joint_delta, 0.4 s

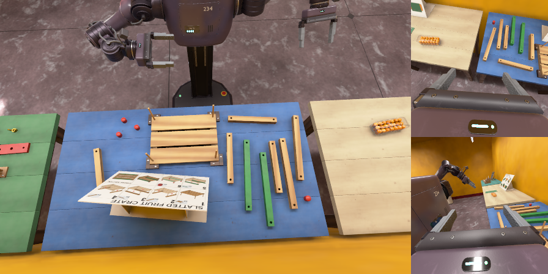R joints -12 56 37 142 -50 50 -98, 306 -114 356, 1 100 -7, 100 -2 -6, 110. L joints 97 145 -48 142 -78 26 -76, 257 465 309, 67 10 -73, 11 -99 -4, 110. Torso joints 703. Base. Camera 887 -13 975, -35 1 -94, 6 100 -1

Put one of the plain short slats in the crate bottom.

R500501499499501500500500 L490469473508522462527460
